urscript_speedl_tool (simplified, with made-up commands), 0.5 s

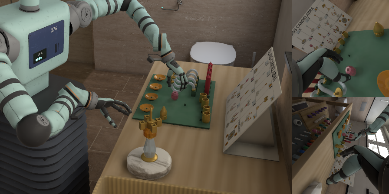R -71 735 1181, 73 58 -36, 48 -7 87, 79, tips 13 -7 104, 18 84 106, 3 86 105. L 148 746 1472, -1 100 0, -85 0 53, 47, tips 13 -10 104, 20 -69 105, 5 -69 105. Base. Camera 818, 1 48 88, 100 -2 0

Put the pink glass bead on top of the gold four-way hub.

right: speedl(in_tool([0.000, 0.000, 0.000, 0.00, 0.00, 0.00]), a=5)
right: rq_move(5)
right: set_thumb([0.000, 0.000, 0.000])
right: set_index([0.000, 0.000, 0.000])
right: set_middle([0.000, 0.000, 0.000])
left: speedl(in_tool([-0.002, 0.000, 0.068, 0.01, -0.02, 0.00]), a=5)
left: rq_move(106)
left: set_thumb([0.000, 0.000, 0.000])
left: set_index([0.000, 0.000, 0.000])
left: set_middle([0.000, 0.000, 0.000])
set_base([0.000, 0.000, 0.000])
